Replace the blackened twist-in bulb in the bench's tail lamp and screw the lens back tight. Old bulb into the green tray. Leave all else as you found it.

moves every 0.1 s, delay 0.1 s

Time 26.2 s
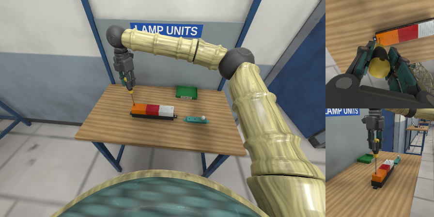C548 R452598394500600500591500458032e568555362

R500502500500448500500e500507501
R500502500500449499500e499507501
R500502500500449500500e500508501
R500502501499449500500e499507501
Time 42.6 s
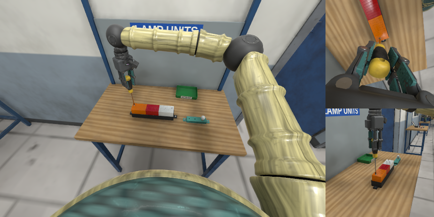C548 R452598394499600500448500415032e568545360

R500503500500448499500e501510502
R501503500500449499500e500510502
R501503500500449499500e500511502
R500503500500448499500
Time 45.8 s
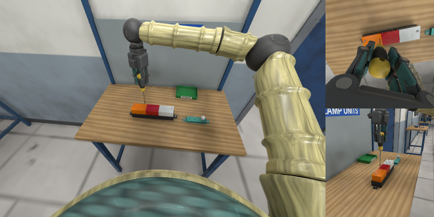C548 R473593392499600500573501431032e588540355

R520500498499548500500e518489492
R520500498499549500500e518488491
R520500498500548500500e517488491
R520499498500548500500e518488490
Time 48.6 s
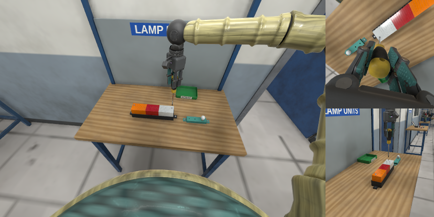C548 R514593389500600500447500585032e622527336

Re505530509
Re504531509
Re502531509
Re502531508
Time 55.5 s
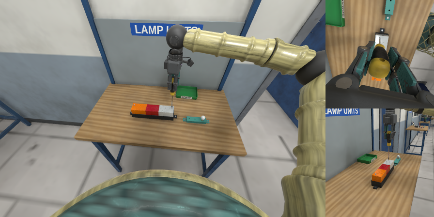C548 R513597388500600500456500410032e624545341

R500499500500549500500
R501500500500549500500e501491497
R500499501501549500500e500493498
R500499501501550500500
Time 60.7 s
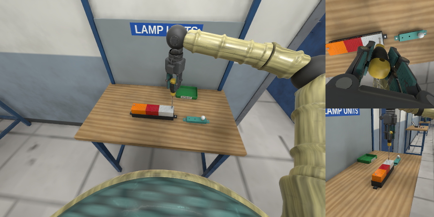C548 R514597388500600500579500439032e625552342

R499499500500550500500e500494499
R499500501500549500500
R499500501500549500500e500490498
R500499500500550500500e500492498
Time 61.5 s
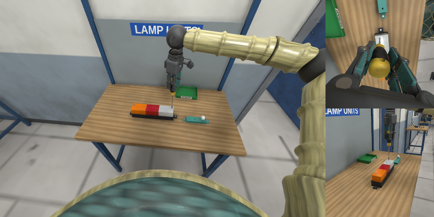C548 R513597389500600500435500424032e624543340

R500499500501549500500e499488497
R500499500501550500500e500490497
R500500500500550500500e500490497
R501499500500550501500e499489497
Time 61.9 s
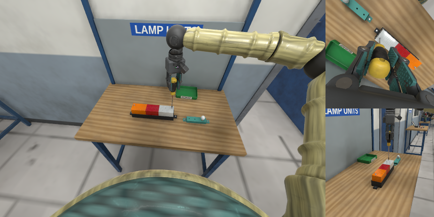C548 R513597389500600501401500490032e624538339

R500499500500549500500e499489497
R501500500500549500500e498488497
R500500500500550500500e498486496
R500499500500543501500e499488496
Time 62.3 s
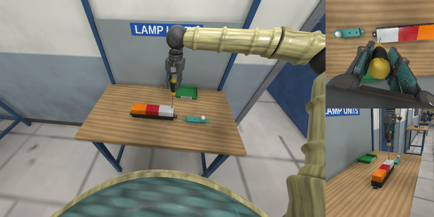C548 R514597389500600500415500553032e623534338

R500503500500507500500e501501500
R500508500500469500500e502514504
R499508500500452500500e502518505
R499504500500449500500e501514504
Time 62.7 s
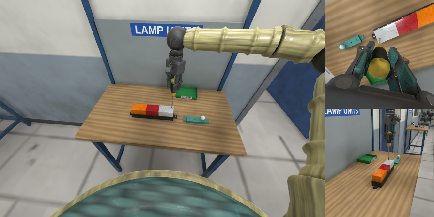C548 R514599389500600500417500556032e624536338

R499504499500449500500e502513503
R499504500500449500500e502514503
R499504500499448500500e502514503
R500504500499448500500e502514503
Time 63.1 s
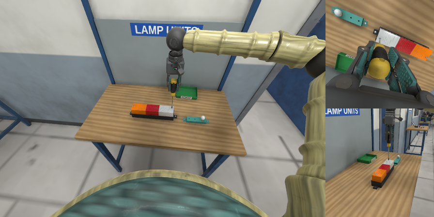C548 R513598389500600501402500482032e624540340

R499504499500449500500e502514503
R499504499500449500500e501513503
R500504499499449500500e500512503
R500504499499449500500e501511502
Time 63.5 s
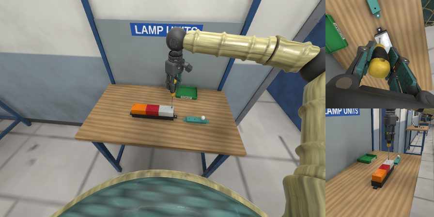C548 R513599389500600501435501424032e625544341

R500504499500448500500e501512502
R500504499499448500500e500513503
R500504500499448499500e500512503
R500504500499449499500e501511502
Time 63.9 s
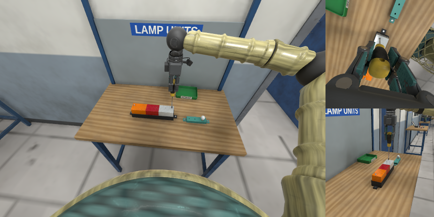C548 R513599388500600500517500402032e625549342

R500504499500449500500e500511502
R501504499500449500500e500512502
R501504500499449500500e500511502
R500504500499448499500e500510502
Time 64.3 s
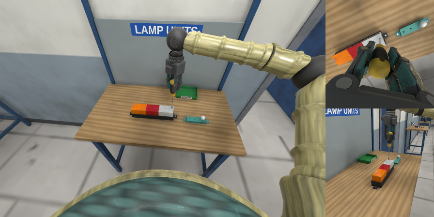C548 R514598388499600501581501441032e625553342

R500504500499448499500e499508502
R500504500500449499500e499509502
R501504500499449500500e499510502
R501504501499449500500e501510501
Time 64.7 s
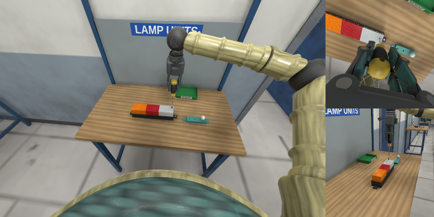C548 R514598388500600500599500516032e625556343

R500504501499449499500e501508501
R500504500500464499500e500506501
R500504500500485500500
hold
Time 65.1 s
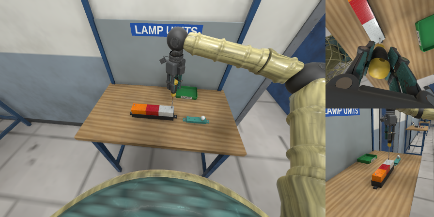C548 R514598388500600500572500569032e625558343

hold
R499498500500499499500
R499493500500502499500
R499493500500520500500e499495500
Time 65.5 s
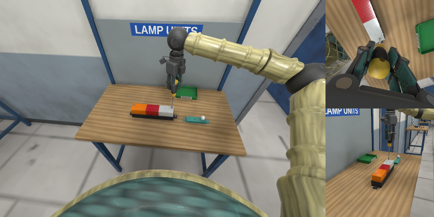C548 R514598388500600500571500570032e625557343

R499496499500539500500e500493499
R500499499500548500500e500494499
R499500500500549500500
R499500500500549500500e501491498
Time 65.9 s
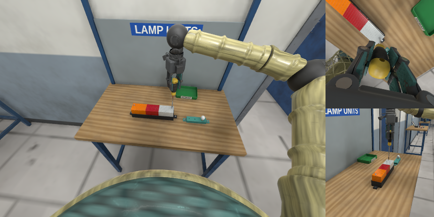C548 R514597388500600500598500519032e625554342

R499499499500550500500e501492498
R499499499501550500500e501493498
R499499500501549500500
R499500500500549501500e501493498
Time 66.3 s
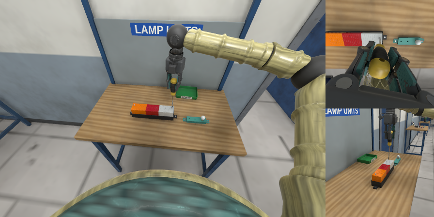C548 R514596388500600500584500446032e625550341

R499499500500550501500e500495499
R499500501500550500500
R499500501500550500500e499489498
R499499500500550500500e500492498
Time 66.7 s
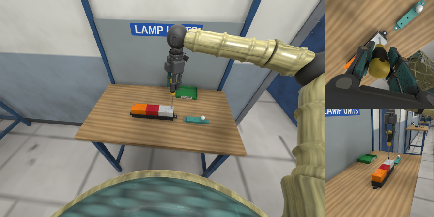C548 R513597388500600500524500403032e625546341

R500499500500550500500e500492498
R500499501500549500500
R499500500500549500500e499490498
R499499500500550500500e500492498
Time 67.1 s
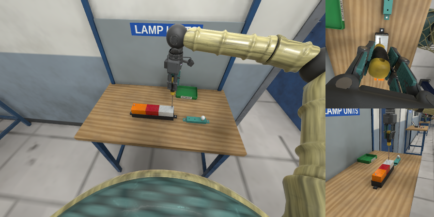C548 R513597388500600500451500413032e624542340

R500499500501550500500e500490497
R501499500500549500500
R500500500500550500500e499489497
R500499501501550500500
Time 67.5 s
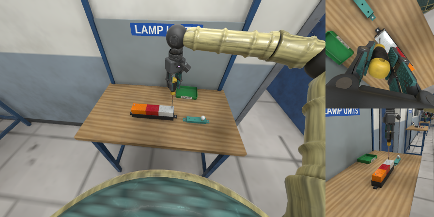C548 R514596389500600500404500471032e624537339

R500500500500549500500e499489497
R501499500500549501500e499490497
R501500500500550501500e499489496
R501499500500550500500e498487496
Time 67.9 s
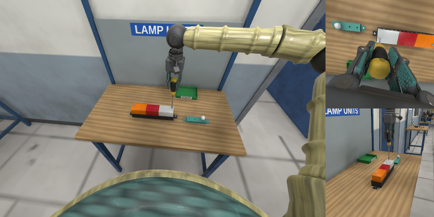C548 R514597389500600500411500545032e623532337

R500499499500543500500
R499504499500507500500e500500500
R499508500500468500500e502515505
R500508501500452500500e503518505
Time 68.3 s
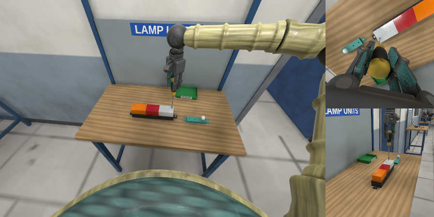C548 R514598389500600500429500570032e623532337

R499504500500450500500e502514504
R499503499500449499500e502514504
R499503499500448499500e502514504
R500503500499449500500e502514503
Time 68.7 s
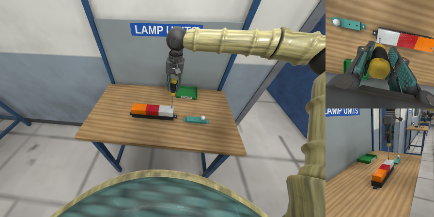C548 R514599389500600501400500501032e624537339

R500503500499449500500e501513503
R499503499500449500500e501513503
R499503499500449499500e501512503
R499503499499448500500e501513503
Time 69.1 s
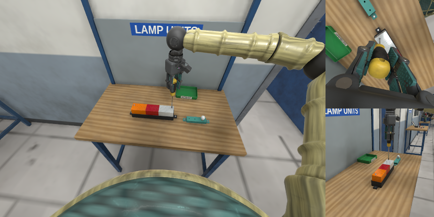C548 R513598388500600501428500430032e624542340

R500503500499449500500e501513503
R500503499499449500500e502512502
R500503499500449500500e501511502
R500503499500449500500e501511502
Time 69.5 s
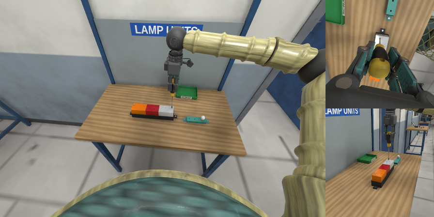C548 R513598388500600500498500400032e625546341

R500503500499449500500e502513502
R500503500499449500500
R500503499500449499500e500510502
R500503499500449499500e501512502
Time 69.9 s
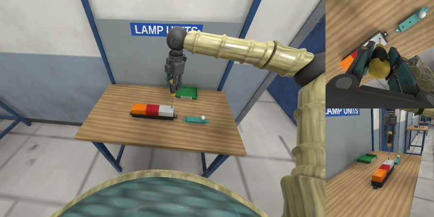C548 R514598388500600500569500427032e625550342

R501503500499449500500e500511502
R501503500499449500500e500511502
R501503500499449499500
R500503500499448499500e499508502
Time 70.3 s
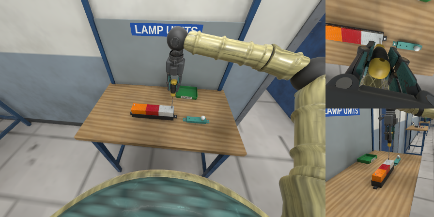C548 R514598388499600500599501486032e625554342

R500503500499449499500e500511502
R500503501500450499500e500511502
R501503501500465500500
R500503500500485500500
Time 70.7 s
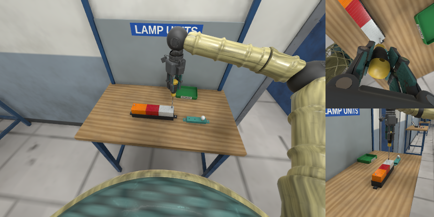C548 R514598388500600500576500565032e625557343

hold
hold
R500498500500499499500
R500494500500502500500
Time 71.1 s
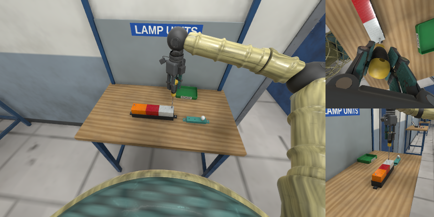C548 R514598388500600500571500570032e625557343

R499493500500520500500e499495500
R499496499500540500500e498493500
R499499499500548500500e499492499
R499500500500549500500e501492498
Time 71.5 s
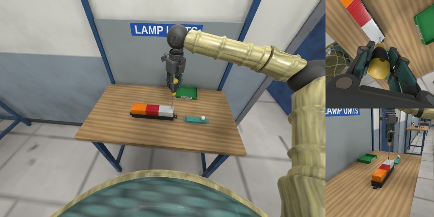C548 R514597388500600500593500537032e625554342

R499500500500550500500e499491499
R499499499500549500500e501492498
R499499499500549500500e501492498
R499499500500550500500e501492498
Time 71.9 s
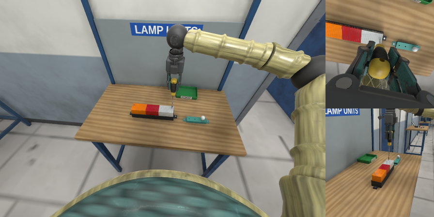C548 R514596388500600500593500463032e625550342

R499499501501550500500e500491498
R499500500501549500500
R499500500500549500500e500490498
R499499500500550500500e500494499
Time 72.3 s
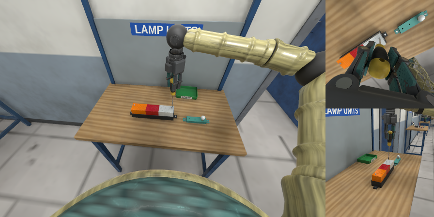C548 R514596388500600500542500409032e625546341

R499500500500550500500
R500499501500550501500e500489497
R500498501500549501500e500490497
R500500500500550500500e499491498
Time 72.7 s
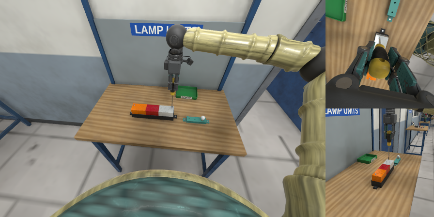C548 R514597388499600500468500405032e625542340

R500500500500550500500e498490498
R500500500500549500500e499489497
R500499500500549500500e498488497
R500499501501550500500e498488497
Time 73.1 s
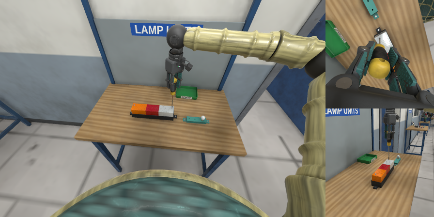C548 R514597388500600500412500453032e624537339

R500499501500550500500e498488497
R500499500500550500500e498487497
R500499499500550500500e499487496
R501500499500549500500e498487496
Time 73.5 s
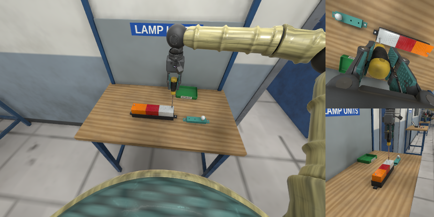C548 R514596389500600500402500518032e623533338

R501499500500549500500e498487496
R500500500500543500500
R499504500501508500500e500500500
R499508500501469500500e503515504
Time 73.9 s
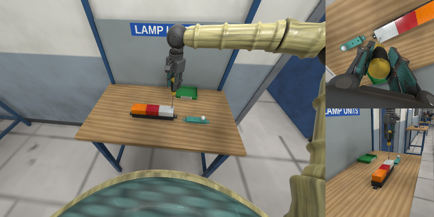C548 R514597389501600500438500579032e622528336

R500507500500452500500e503518505
R499503500499449500500e503515504
R499503499500449500500e502514504
R499503499499449500500e502514504
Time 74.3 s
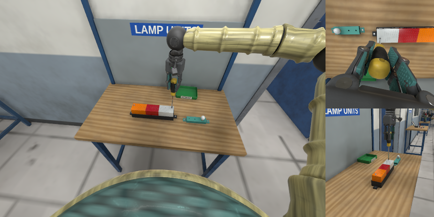C548 R514598389500600501402500520032e623534338

R499503500499449500500e502515504
R500503500499449500500e501515504
R500503499499449500500e502514503
R500503499500449500500e502514503
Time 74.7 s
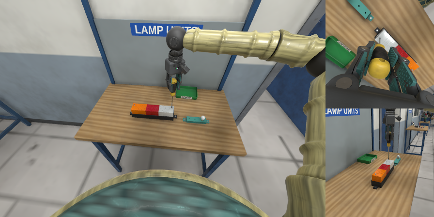C548 R513598389500600500416500446032e624539339

R500503499500449499500e501512503
R500503499499449499500e501512503
R500503499499448499500e501513503
R500503499499449499500
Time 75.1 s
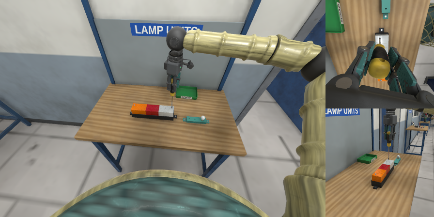C548 R513598388500600501478501402032e625545340

R500503499499449500500e501511502
R501503499499449500500e502513502
R501503499499448500500e501512502
R501503500499449499500e499511503
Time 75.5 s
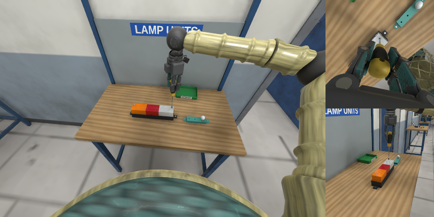C548 R514598388499600500553501415032e625548341

R500503500500449499500e499511503
R500503500499449499500e501511502
R501503500499448499500
R501503500500449500500e499510502
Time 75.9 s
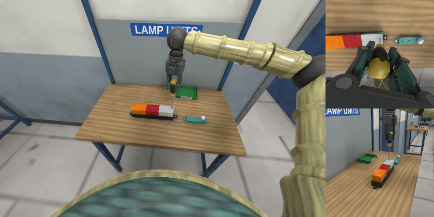C548 R514598388500600500597500477032e625552342

R501503500500449499500
R500503500499449499500e500510502
R500503501499449499500e498510503
R500503500500464499500
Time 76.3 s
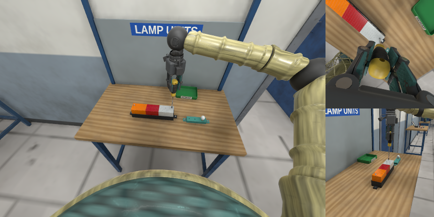C548 R514598388500600500585500552032e625556343

R500503500500485500500
hold
hold
R500498500500499500500
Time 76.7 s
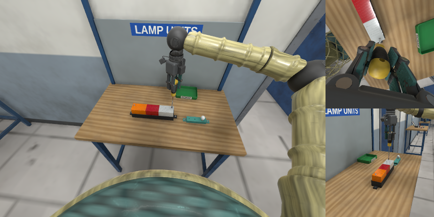C548 R514598388500600500571500570032e625556343

R500494500500502500500e500500500
R500494500500520500500e499497500
R499497499500540500500e500493499
R499499499500548500500e499491499
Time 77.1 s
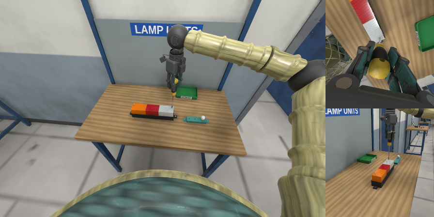C548 R514596388500600500584500554032e625554342

R499500499500549500500e501492498
R499500500500550500500e501492498
R499499500500550500500e501491498
R499499500500549500500e501492498
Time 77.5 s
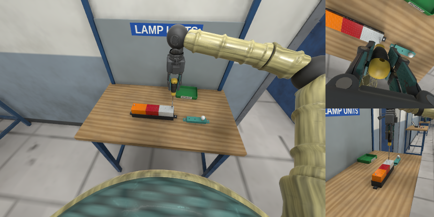C548 R514597388500600500598500481032e625550342

R499499499500549500500e500491498
R499500500500550500500e500491498
R499499501501550500500e500491498
R499499500501549500500
